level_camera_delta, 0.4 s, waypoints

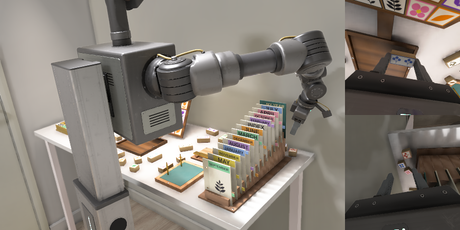R 451 525 1176, -15 92 37, -60 21 -77, 51. L -144 590 1442, -7 100 -7, 72 0 -69, 62. Base. Camera 1452, -4 33 94, 99 11 0

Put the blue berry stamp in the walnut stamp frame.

R500563500500500500500 L500500500500500500492 B500500500
